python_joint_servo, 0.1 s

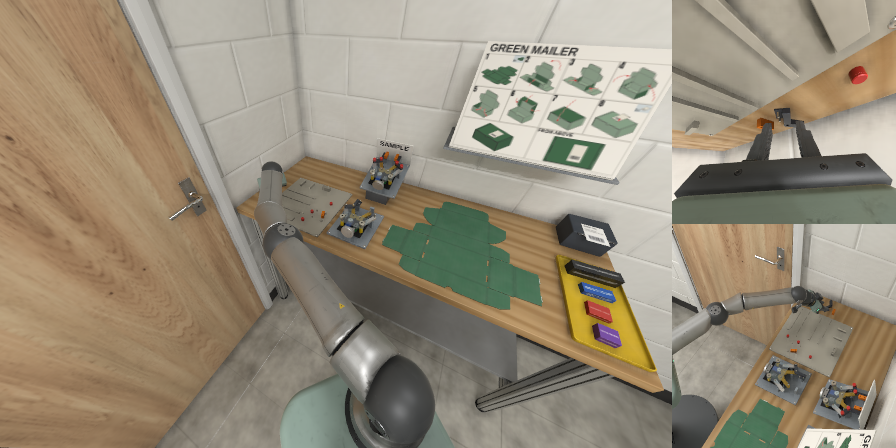R joints -23 82 -73 34 84 46 -18, 913 89 30, 67 3 -74, -5 100 0, 34. Torso joints 479. Base. Head -21 44. Camera 10 120 627, 67 -26 -69, -36 -93 0
arm.servo_j([-0.393, 1.434, -1.279, 0.602, 1.467, 0.811, -0.322])
arm.gripper.move(0.034)
torso.move(0.479)
base.move(0.000, 0.000, 0.000)
head.move(-0.365, 0.766)

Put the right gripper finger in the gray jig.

arm.servo_j([-0.364, 1.467, -1.274, 0.543, 1.456, 0.794, -0.289])
head.move(-0.362, 0.765)
